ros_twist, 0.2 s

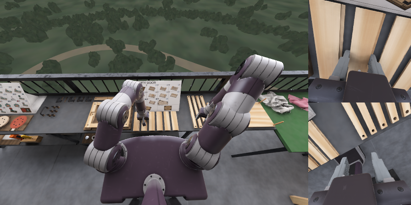R 303 -360 195, 1 0 -100, -33 -94 0, 53. L 377 81 18, -1 0 -100, -2 -100 0, 44. Base. Camera 12 -4 906, 53 -1 -85, -3 -100 0

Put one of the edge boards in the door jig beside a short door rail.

right_twist: {linear: {x: 0.000, y: 0.000, z: 0.000}, angular: {x: 0.00, y: 0.00, z: 0.00}}
right_gripper: {position: 0.053}
left_twist: {linear: {x: 0.000, y: 0.001, z: 0.036}, angular: {x: 0.00, y: 0.00, z: 0.00}}
left_gripper: {position: 0.034}
cmd_vel: {linear: {x: 0.000, y: 0.000}, angular: {z: 0.00}}
